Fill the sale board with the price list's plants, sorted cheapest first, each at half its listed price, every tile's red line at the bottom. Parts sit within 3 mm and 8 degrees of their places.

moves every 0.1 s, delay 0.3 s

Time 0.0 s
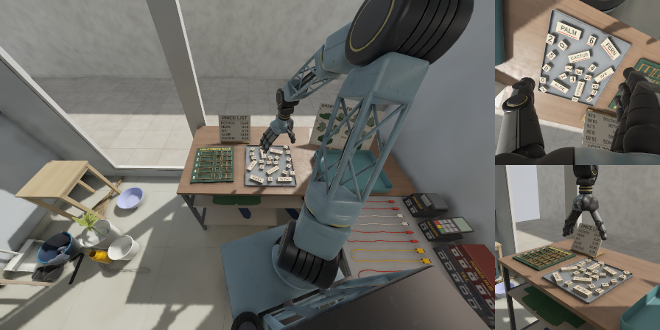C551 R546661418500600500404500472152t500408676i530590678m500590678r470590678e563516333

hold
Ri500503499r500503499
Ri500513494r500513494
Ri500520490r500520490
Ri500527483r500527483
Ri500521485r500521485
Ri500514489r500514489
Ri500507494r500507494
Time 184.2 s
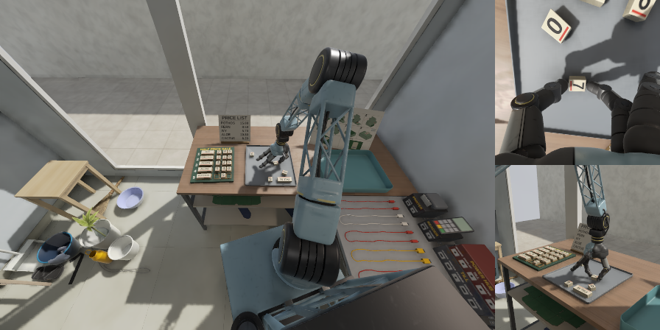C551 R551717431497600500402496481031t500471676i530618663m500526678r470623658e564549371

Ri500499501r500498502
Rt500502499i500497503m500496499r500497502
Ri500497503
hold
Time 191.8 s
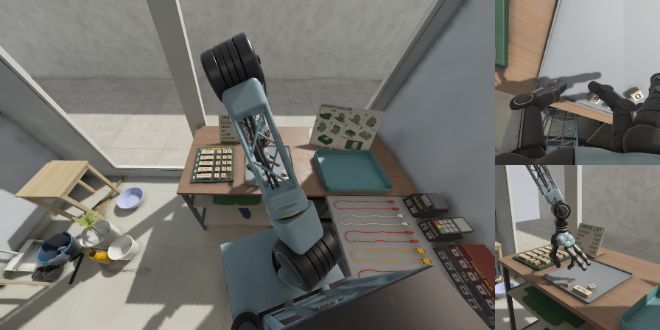C551 R526706407503600501597497524039t500468676i530624657m500530678r470624657e496539352

R558500505500530499500
R548503504500525499500
R539506502500519500500
R523508501500512500500
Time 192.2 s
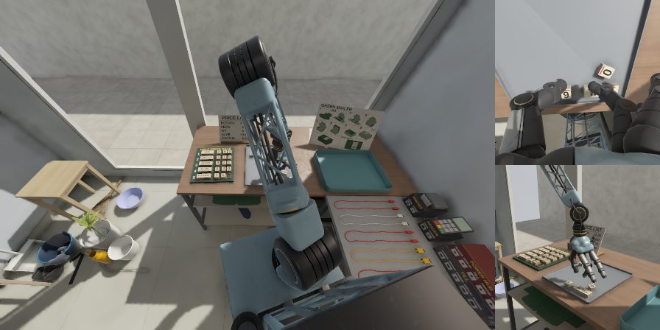C551 R553706409503600499597497476039t500468676i530624657m500530678r470624657e504543361

R509508501500505499500
R501507500500501499500
R500505500
hold
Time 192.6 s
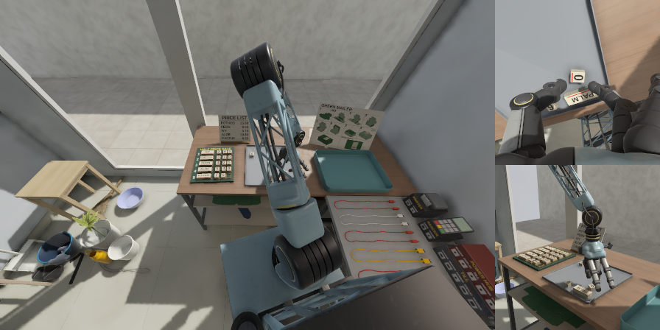C551 R564709410502600498590497458039t500468676i530624657m500530678r470624657e509547366

hold
hold
R500504500
R500508500
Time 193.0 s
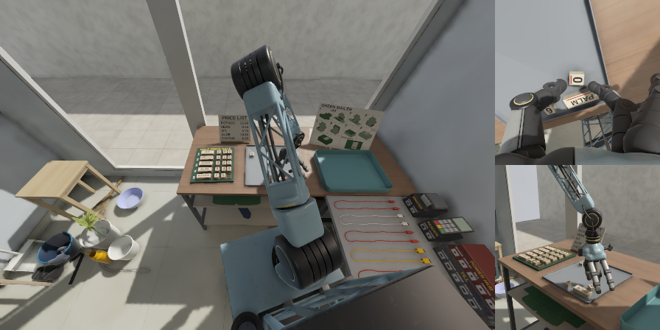C551 R564710410503600498590496457039t500468676i530624657m500530678r470624657e509548367

R500511500
R500512500t500502500m500499500
R500510500t500501500m500498500
R500507500t500502500i500497503m500497500r500496503
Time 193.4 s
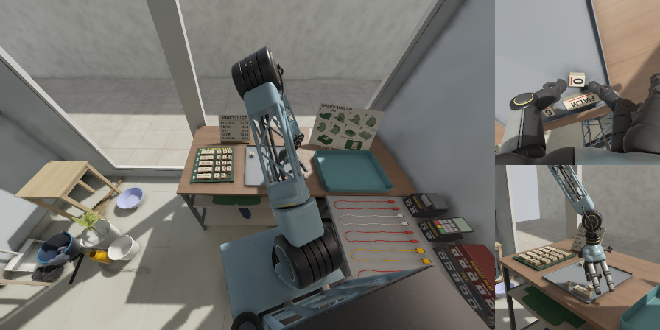C551 R564713410503600498590496458039t500468676i530624657m500530678r470624657e510550369

R500503500i500501500m500498500r500501500
Rt500502500i500498502m500497500r500499501
Rt500501500i500501499m500500501r500502499
Rt500503500m500498500
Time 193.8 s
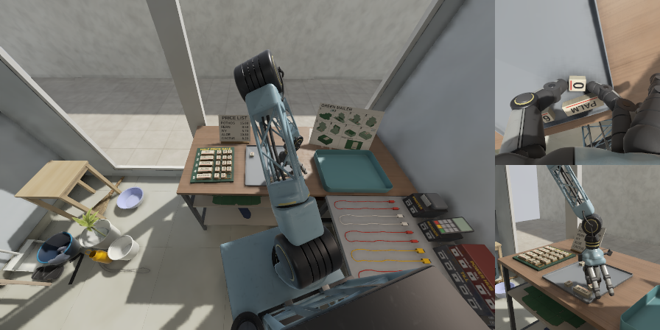C551 R564717410503600498590496457035t500470676i530624658m500528678r470623658e511552371

Rt500501500m500499500
Rt500502500i500498502m500496499r500498502
Rt500501500i500501500m500498500r500499500
Rm500499500
Rt500502499i500498502m500497499r500499500
Ri500496503r500500499
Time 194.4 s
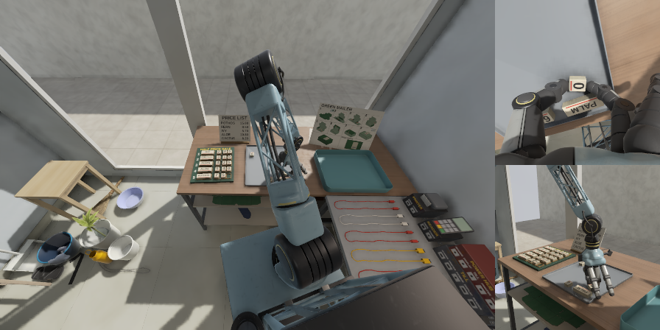C551 R564717410503600498590496457030t500472676i530624658m500525678r470624658e511552371

Ri500497503r500501499
Rt500502500i500498502r500502498
Ri500496503r500503498
Ri500498502
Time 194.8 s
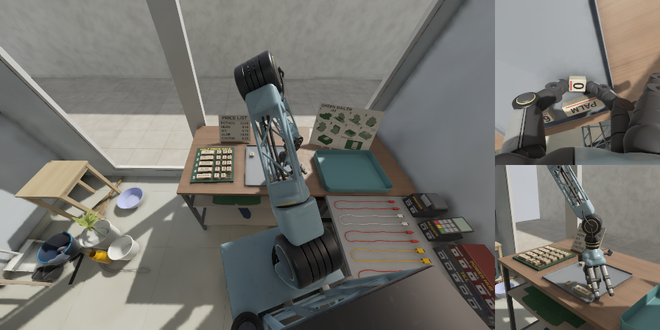C551 R564717410503600498590496457029t500472675i530621660m500525678r470617664e511552371

R500497500
R500491500
R499485500
R497479500500499500500
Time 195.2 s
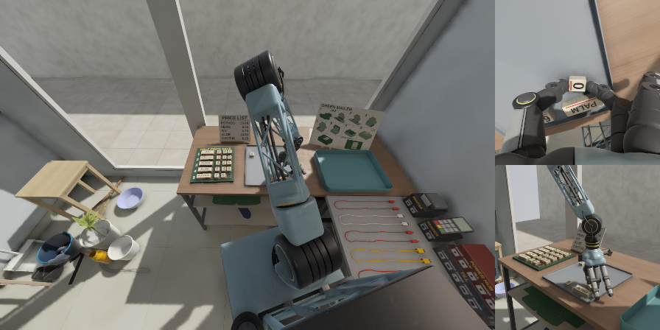C551 R564717410503600498590496457029t500472676i530616664m500525678r470617664e511552371

R489479499500494500500
R478482497500486500500e487485482
R464489496500477500500
R451496496500469500500
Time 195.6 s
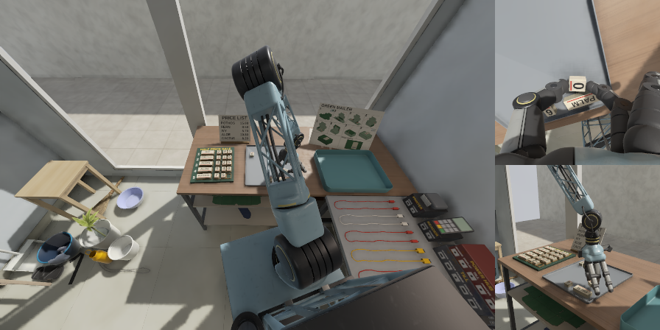C551 R563709410503600499591496459029t500473676i530618663m500525678r470618663e508546365

R445499496500465500500
R442500495499464500500
R441500495499464500500
R442500495500464501500
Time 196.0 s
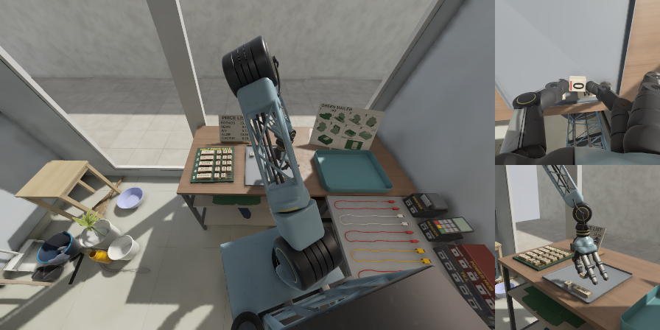C551 R545705409503600500600497497029t500473676i530618663m500525678r470618663e502540357

R443500495500464501500
R443500495500464501500
R441499495500464500500
R442499495500464500500
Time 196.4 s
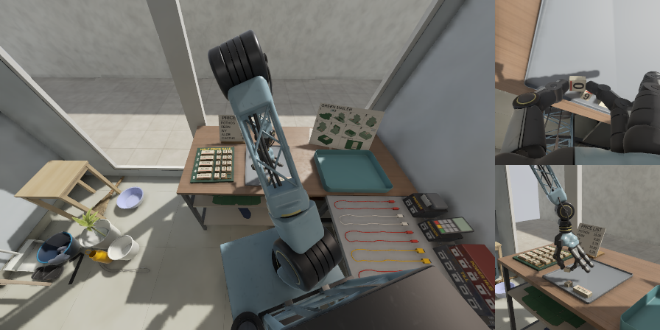C551 R520706406503600501586497550029t500473676i530618663m500525678r470618663e496537350

R443500495500464501500e485500490
R444501496500464501500e486502492
R449502496500468501500
R458505496500474501500
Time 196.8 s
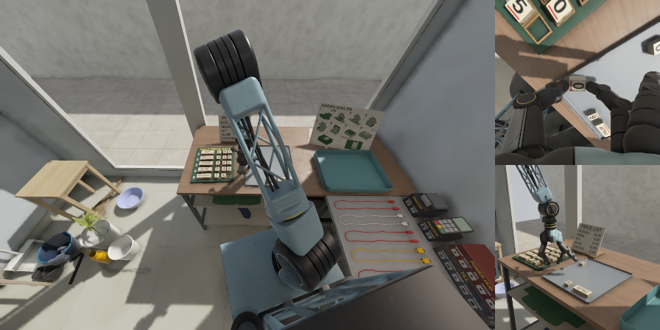C551 R495705405502600503546496589029t500473676i530618663m500525678r470618663e489536345

R473508497500482501500
R486510499500491500500
R495510500
R499508500500500501500
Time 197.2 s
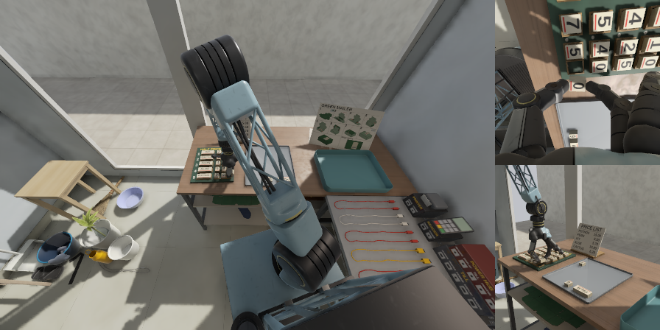C551 R476706403500600503506497600029t500473676i530618663m500525678r470618663e485537343

R501504500
R502501500
hold
hold
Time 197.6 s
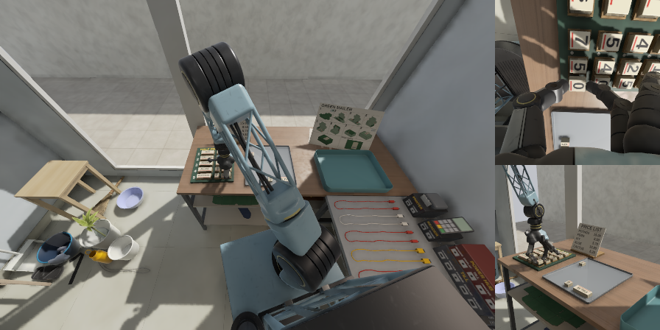C551 R472711403500600503497497600029t500473676i530618663m500525678r470618663e483541346

R500501500
R500502500
R500503500
R501504500
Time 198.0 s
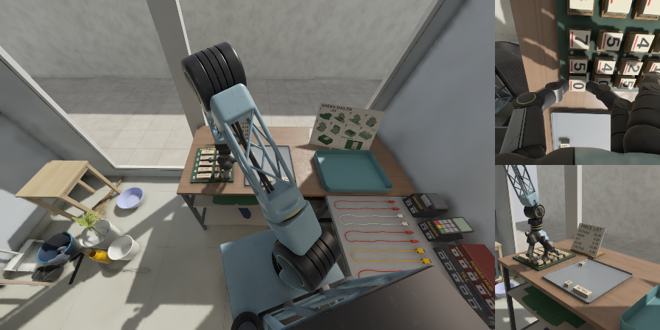C551 R472711403500600503498497600029t500473676i530618663m500525678r470618663e483541346

R501504500
R500503500
Rt500501500m500499500r500501500
Rt500501500i500501500m500500501r500501500
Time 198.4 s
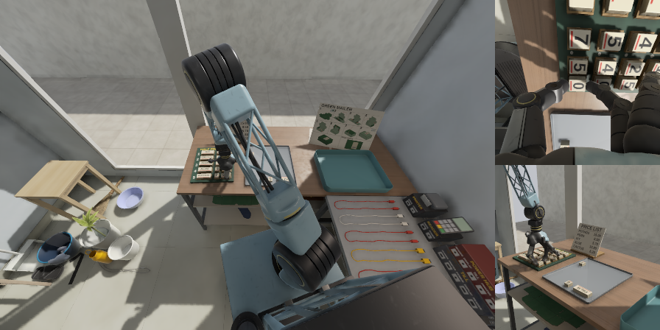C551 R472713403500600503498497600029t500473676i530618663m500525678r470618663e483542347

Rt500499500m500501500
hold
Rt500498500m500501500r500499501
Ri500499501m500501500
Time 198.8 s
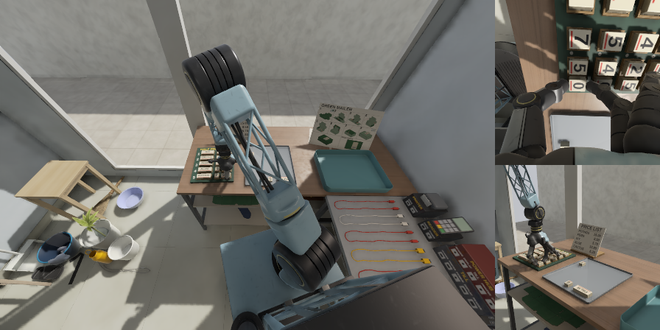C551 R472713403500600503498497600030t500472676i530618663m500526678r470619662e483542347

hold
Ri500499501
Ri500501500
hold
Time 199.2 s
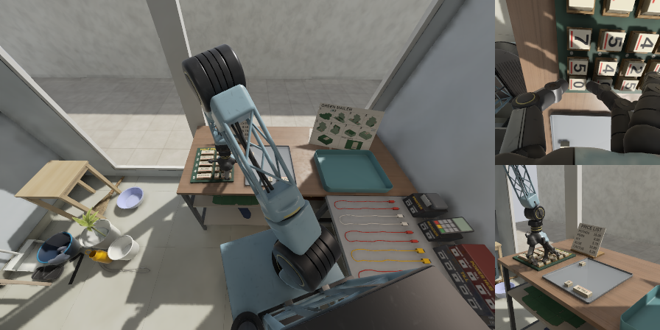C551 R472713403500600503498497600033t500470676i530617663m500526678r470618663e483542347

hold
R500493500
R500485500
R500473498i500503497m500501500r500503498
R501463497t500499500i500505495m500502500r500505496
R501457494t500495500i500505496m500505500r500505495
